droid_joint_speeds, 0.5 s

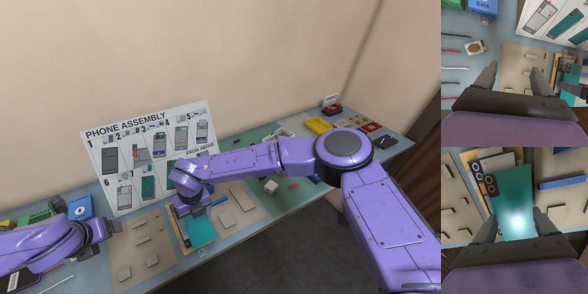R joints 99 16 65 91 76 81 32, 484 -17 845, 0 -1 -100, 26 -97 0, 75. L joints 141 54 26 136 47 57 85, 456 225 909, 49 -3 -87, 22 -96 15, 70. Torso joints 727. Base. Camera 132 -18 1450, 73 -17 -66, -22 -97 0

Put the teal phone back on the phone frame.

[-0.04, -0.05, 0.00, -0.05, -0.01, -0.02, 0.02, 0.23, 0.00, 0.00, 0.00, 0.00, 0.00, 0.00, 0.00, 0.26, 0.000, 0.000, 0.000, 0.000]
